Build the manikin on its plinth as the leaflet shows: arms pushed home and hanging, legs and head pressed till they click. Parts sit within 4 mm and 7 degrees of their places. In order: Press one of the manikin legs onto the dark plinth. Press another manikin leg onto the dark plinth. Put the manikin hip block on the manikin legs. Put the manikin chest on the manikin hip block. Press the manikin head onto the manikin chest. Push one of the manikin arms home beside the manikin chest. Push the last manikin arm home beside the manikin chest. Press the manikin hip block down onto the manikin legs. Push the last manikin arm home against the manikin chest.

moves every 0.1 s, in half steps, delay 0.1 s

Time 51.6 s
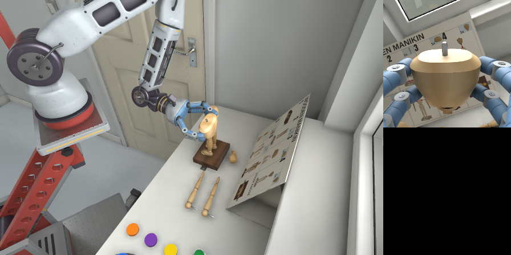C543 R505627394585517450447532421070t519456647i518542646m482536646r482462646e482526436

R522432574472494512500
R510444573475492517500
R499456565478492518500
R491474549483494515500
R492486533489496510500
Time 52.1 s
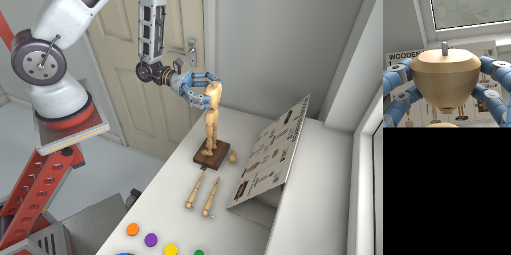C543 R509610413587514452451507413070t519456647i518542646m482536646r482462646e464506448

R495494516496498504500
hold
hold
hold
R500504500
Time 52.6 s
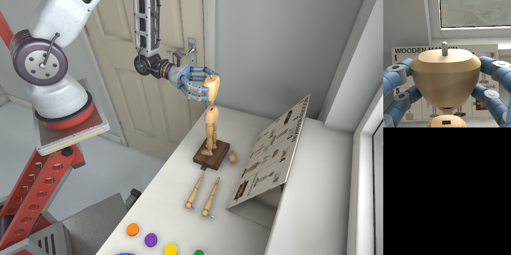C543 R508608418587516453453501412070t519456647i518542646m482536646r482462646e459503451

R500510500501500502500
R501516502
R501520502500498500500
R502518504
R501512502
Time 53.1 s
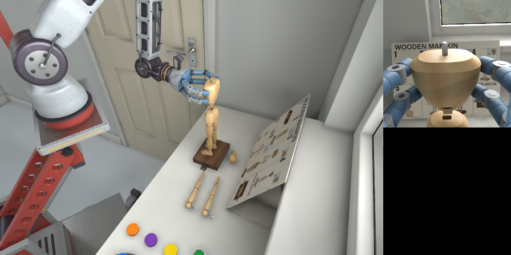C543 R508612418587516454453500412070t519456647i518542646m482536646r482462646e461506452

R501506502
hold
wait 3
R500502500
R500504500
R500506500
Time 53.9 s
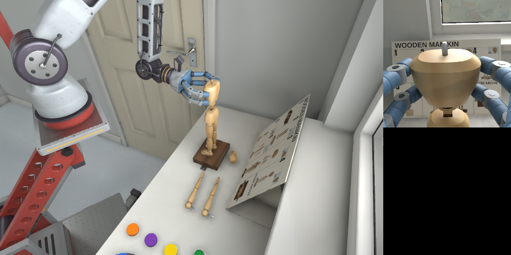C543 R508613418587516454453501412070t519456647i518542646m482536646r482462646e462508453

R498508501
R500510500
R500510500
R500508500
R500508500
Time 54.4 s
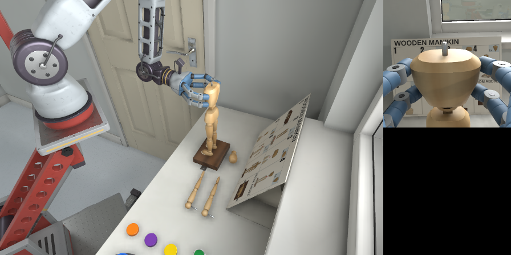C543 R508615418587516454453501412070t519456647i518542646m482536646r482462646e464511454

R500510500
R500510500
R500508500
R500506500
hold
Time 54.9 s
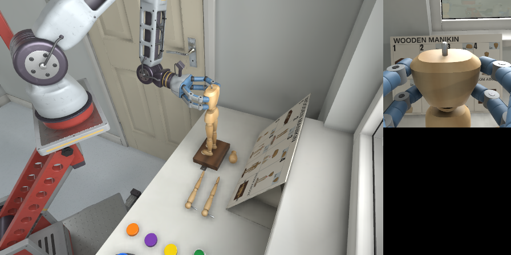C543 R508618418587516454453501412070t519456647i518542646m482536646r482462646e465513455

hold
R500500500t500511499i500483498m500483497r500517497
Rt500504500i500494500m500494500r500506500
Rt500499500i500501500m500501500r500499500
hold
Rt500499500
Rt500499500i500501500m500501500r500499500
Rt500497500i500502500m500502500r500497500
R498498501t500494500i500507500m500509500r500491500
R491498504t500494500m500512500r500490500
R480496510t500497500
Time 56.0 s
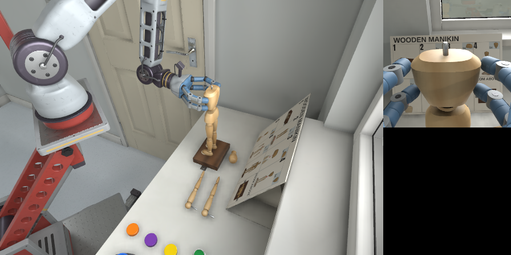C543 R508618418587516454453501412082t519449647i518548647m482543647r482455647e465513455

R469494518t500501500r500497500
R459494521
R464496518
R475496513
R487498506
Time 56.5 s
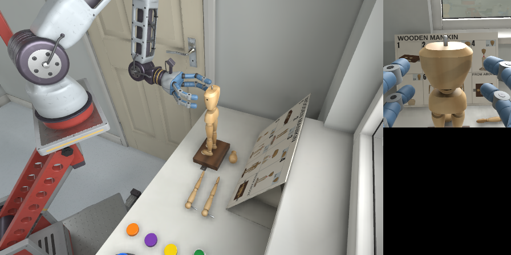C543 R499617423587516454454501411085t519449647i518551647m482550647r482450647e459513462

hold
hold
hold
R497510508504498507500t500504500i500498500m500498500r500502500
R497524517509494513500t500502500i500499500m500499500r500501500
R497540530516490523500t500506500i500493500m500493500r500507500
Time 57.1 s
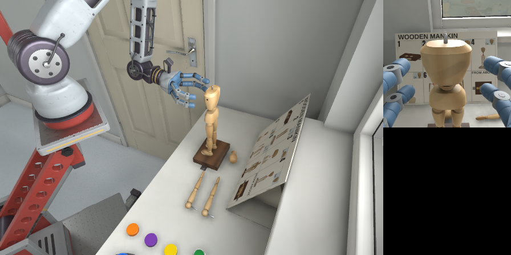C543 R498618424587518455454501411084t519450647i518550647m482550647r482450647e457512464

R498554541522488531500t499500500i500499500m500499500r500501500
R500564554527484540500t500499500i500498500m500498500r500501500
R509570563530478547500t500505500i500490500m500490500r500510500
R522568567534476550500t500499500i500499500m500499500r500501500
R539564565532476551500t500501500i500498500m500498500r500502500
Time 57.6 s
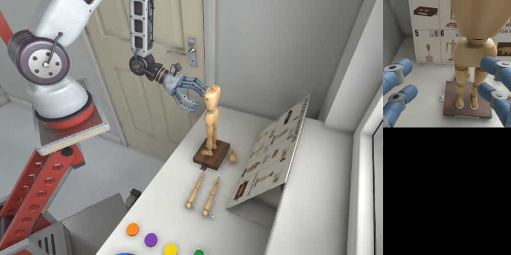C543 R498634437581552473465507407075t518454647i518545647m482545647r482455647e455506460

R561558559530474550500t500499500i500504500m500504500r500496500
R577552551527472549500m500503500
R586544533521476547500
R589538516514480546500
R587534495507486546500
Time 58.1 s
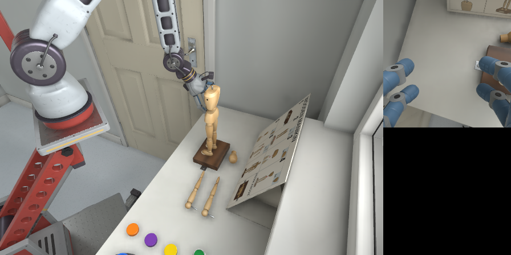C543 R514650452551586505481517403075t518454647i518545647m482545647r482455647e465502440

R580528473502492544500
R569522454500498540500
R557520440499500538500
R546522421498500532500
R535528400497502526500
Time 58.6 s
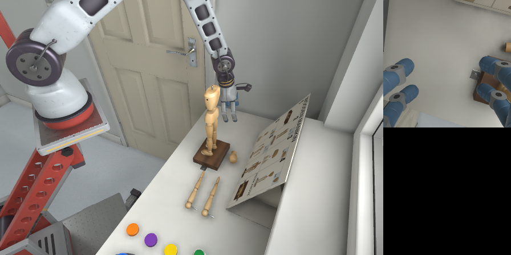C543 R532658443514599509481512403075t518454647i518546647m482546647r482455647e478513425

R520538394496504518500
R510546394493502513500
R499548409492500506500
R494546425492500502500
R491536451492500497500
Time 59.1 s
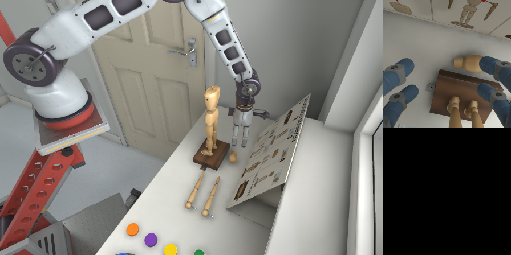C543 R537669416498600504478504403075t518454647i518546647m482546647r482455647e487525409

R492524470
R496512487
hold
R500500500
hold
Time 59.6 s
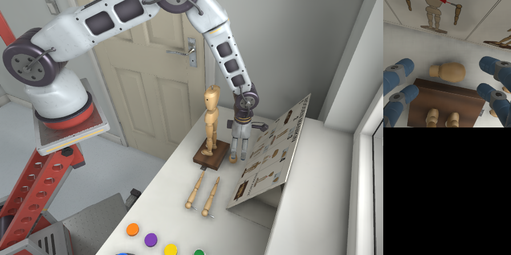C543 R535674408499600501478501402075t518454647i518546647m482546647r482455647e489528405

R500502500
R500512500
R497524499499500498500
R497540499
R497548499
R498546501
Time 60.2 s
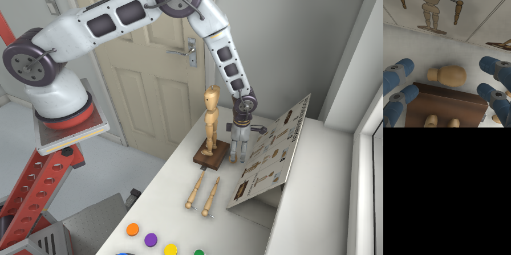C543 R535679408500600500478500402075t518454647i518546647m482546647r482455647e490532406

R500534500497500499500
R500522500
R500512500
R500504500
R500502500
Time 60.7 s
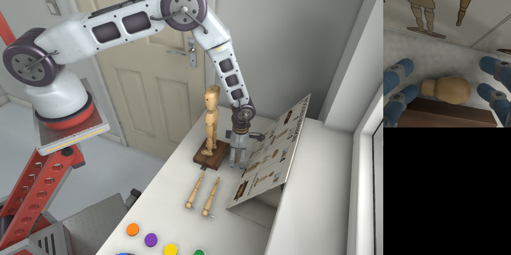C543 R534688408500600499478499402075t518454647i518546647m482546647r482455647e492539406

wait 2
Rt500502500i500498500m500498500r500501500
Rt500505500i500495500m500495500r500505500
Rt500508500i500492500m500492500r500508500
Rt500510500i500495500m500490500r500510500
Rt500504500i500494500m500494500r500505500
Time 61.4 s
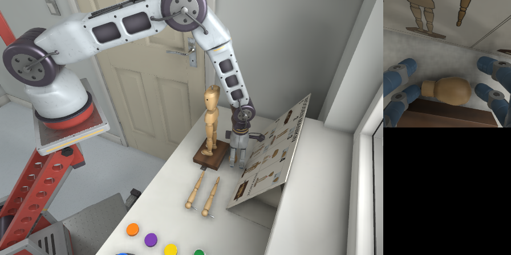C543 R534688408500600499478499402066t518459647i518541647m482541647r482459647e492540406

Ri500499500m500500499r500500499
Rt500502500i500496500m500501500r500499500
Rt500503500m500496500r500504500
Rt500507499i500491499m500490499r500510499
Rt500509498i500487498m500484498r500515498
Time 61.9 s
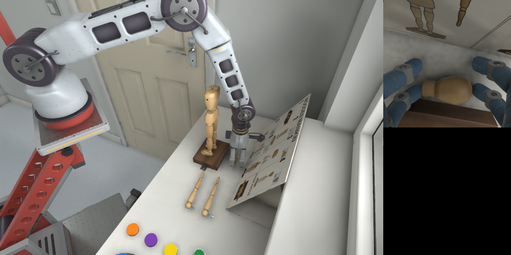C543 R534688408500600499478499402054t518465647i518536647m482539647r482461647e492540406

Rr500515497
Rt500495501i500505501m500496500r500504500
hold
Rt500494501m500495500r500505500
Rr500506499
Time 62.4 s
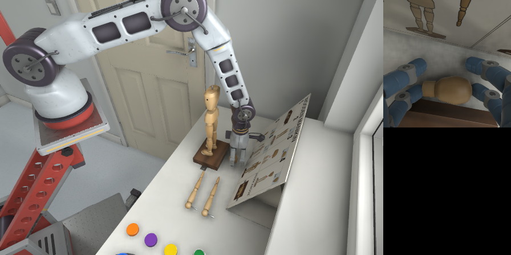C543 R534688408500600499478499402043t518469646i518529646m482537647r482462647e492540406

Rm500494499r500507499
R499498503502498499500m500493499r500508499
R501494506m500492499r500508499
R504492518501500502500r500509499
R507494532501500502500m500491499r500510499
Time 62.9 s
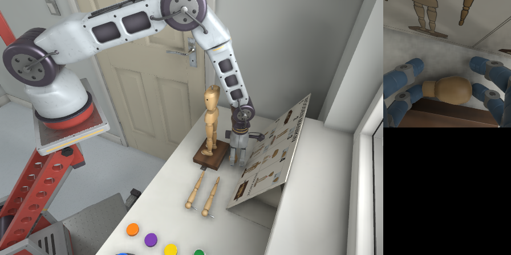C543 R535687409501600500479500402052t518466647i518534647m482537647r482463647e492539406

R511498544
R511498553m500490499r500511499
R512500555m500489498
R513500554r500512499
R513500552m500488498
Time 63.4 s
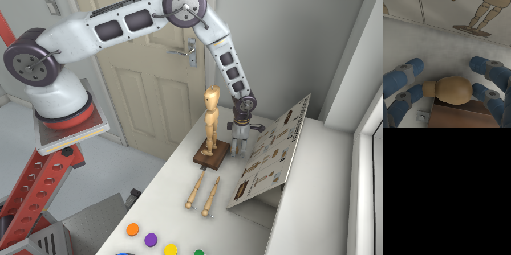C543 R537687421500600500479500402052t518466647i518534647m482537647r482463647e491540414

R512500555m500488498r500513498
R512500555m500487498
R513500552r500514498
R511502544m500486498
R508506534r500515498
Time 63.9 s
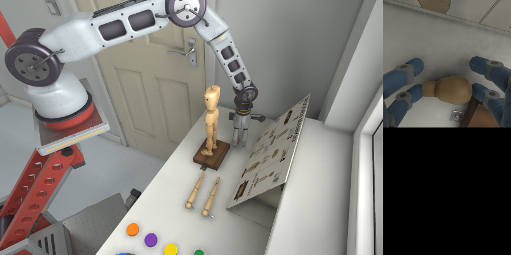C543 R541687435500600500479500402052t518466647i518534647m482537647r482463647e491543424

R505508520m500485498r500515497
R502506508r500516497
R501502502m500484497
Rm500483497r500516497
Rr500517497
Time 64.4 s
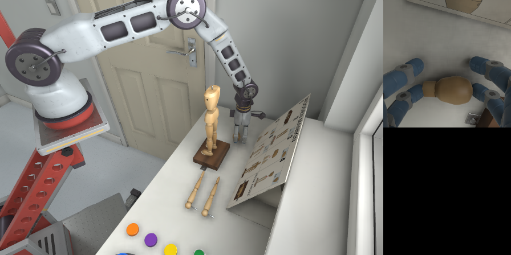C543 R542688440500600500479500402052t518466647i518534647m482537647r482464647e490546427

R500500500m500482497
Rt500498500i500503500m500484497r500515497
Rt500494500i500506500m500488498r500511497
Rt500491500i500509500m500492498r500507498
Rm500493499r500506498
Rm500494499r500506499
Rt500499500m500495499r500505499
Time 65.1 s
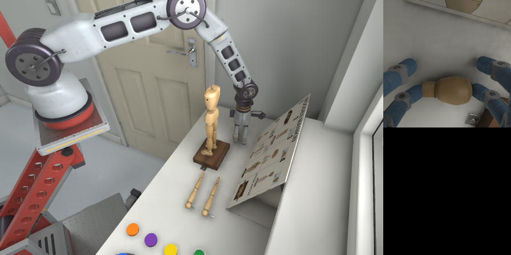C543 R542688440500600500479500402069t518457647i518543647m482537646r482462646e491546427

Rm500497499r500504499
Rm500498499r500503500
R500498500m500498500r500502500
R500490500m500499500r500501500
R500482500500496500500m500500501r500500501
R498474501500486500500m500501500r500499500
R498470501500472500500m500501500r500499500
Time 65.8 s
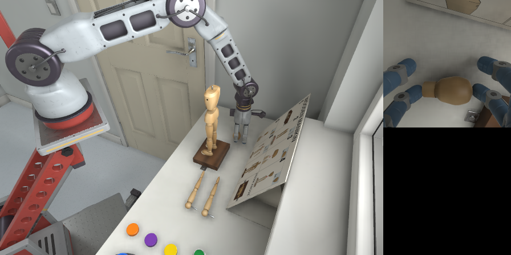C543 R542686440500600500480500402070t518457647i518543647m482539646r482461646e490544427

R499470503500454500500m500502500r500498500
R497474504501438502500m500503500r500497500
R496480502499424503500m500503500r500497500
R496488502498416501500
R496494502500412500500r500498500
